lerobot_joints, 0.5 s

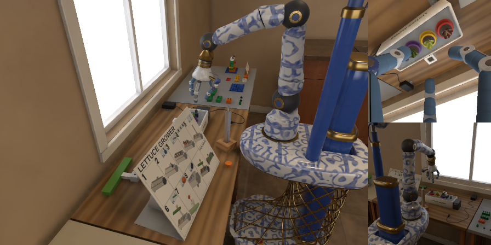R joints 34 -2 35 117 2 54 -27, 438 15 255, 18 1 -98, 87 46 17, 60, tips 0 -38 147, 33 19 147, -33 19 147. Torso joints 510. Base. Camera 166 1048 757, 27 -81 -52, -95 -30 -4
{"j1.pos": 34.0, "j2.pos": -2.4, "j3.pos": 35.3, "j4.pos": 117.4, "j5.pos": 2.1, "j6.pos": 54.2, "j7.pos": -27.0, "grip.pos": 42, "thumb_x.pos": 0.0, "thumb_y.pos": -38.1, "thumb_z.pos": 147.0, "index_x.pos": 33.0, "index_y.pos": 18.9, "index_z.pos": 146.6, "middle_x.pos": -32.9, "middle_y.pos": 19.5, "middle_z.pos": 147.1, "t1.pos": 510.1, "forward.pos": 0.0, "left.pos": 0.0, "turn_left.pos": 0.0}

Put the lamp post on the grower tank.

{"j1.pos": 27.3, "j2.pos": -22.6, "j3.pos": 28.6, "j4.pos": 130.2, "j5.pos": 14.0, "j6.pos": 62.4, "j7.pos": -57.9, "grip.pos": 42, "thumb_x.pos": 0.0, "thumb_y.pos": -38.2, "thumb_z.pos": 147.0, "index_x.pos": 33.4, "index_y.pos": 19.5, "index_z.pos": 146.5, "middle_x.pos": -32.9, "middle_y.pos": 19.6, "middle_z.pos": 147.0, "t1.pos": 509.9, "forward.pos": 0.0, "left.pos": 0.1, "turn_left.pos": 0.0}
